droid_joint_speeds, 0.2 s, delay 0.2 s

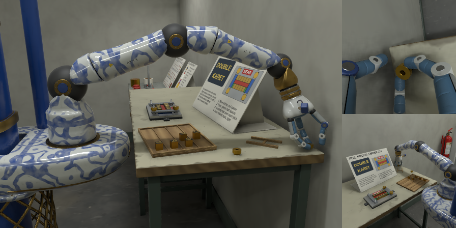R joints 5 63 2 48 -24 51 -128, 771 -125 21, 32 -31 -89, -65 62 -45, 32, tips 0 -28 147, 16 8 145, -21 14 146. Torso joints 506. Base. Camera 236 -938 359, 13 96 -26, 99 -14 -2

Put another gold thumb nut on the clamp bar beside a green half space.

[0.01, -0.26, 0.03, 0.11, 0.01, 0.14, -0.05, 0.78, 0.000, 0.000, 0.000, 0.041, 0.021, 0.020, 0.000, -0.028, 0.008, 0.000, 0.000, 0.000, 0.00]
